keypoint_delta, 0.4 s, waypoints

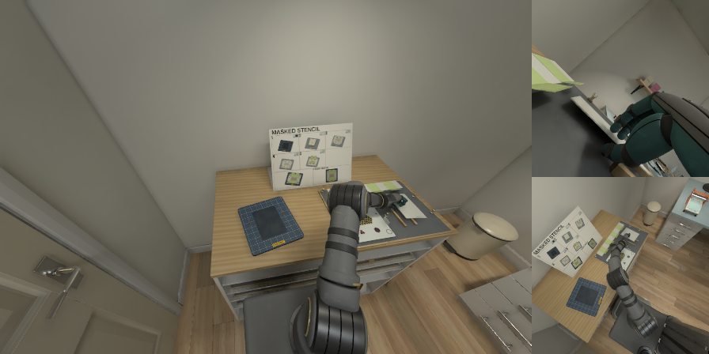R 583 630 500, 61 79 8, 78 -62 10, 16, tips 13 25 104, 18 53 105, 4 54 105. Base. Camera 659, 0 68 74, 100 0 0

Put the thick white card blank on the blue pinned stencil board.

R510500502496503500504497500t500499500i500500500m500499500 B500500500
